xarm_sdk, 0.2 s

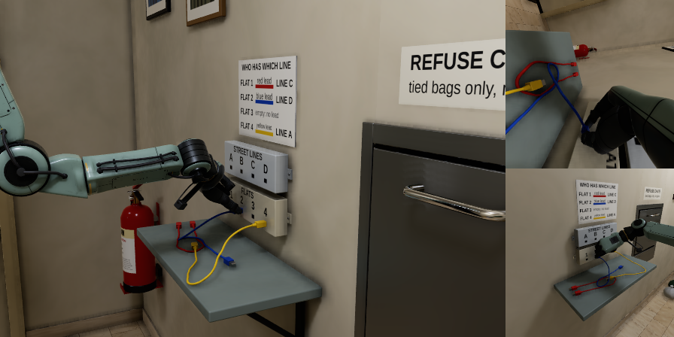R 649 260 102, 69 21 -69, -21 97 9, 1, tips 18 42 148, 23 70 150, 8 54 76, -13 52 67. Camera 428 -977 434, 21 96 -18, 98 -22 0
arm.set_servo_cartesian([649.3, 259.9, 102.3, 172.8, 45.9, -172.9])
arm.set_gripper_position(6)
arm.move_thumb(18.1, 41.9, 148.5)
arm.move_index(22.6, 69.9, 150.3)
arm.move_middle(8.4, 53.7, 75.7)
arm.move_ring(-13.5, 51.5, 67.1)

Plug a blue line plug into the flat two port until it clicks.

arm.set_servo_cartesian([648.2, 259.7, 103.2, 172.9, 45.8, -172.7])
arm.set_gripper_position(0)
arm.move_thumb(18.6, 41.3, 148.5)
arm.move_index(22.6, 69.9, 150.4)
arm.move_middle(8.3, 53.2, 75.9)
arm.move_ring(-13.5, 51.6, 67.1)
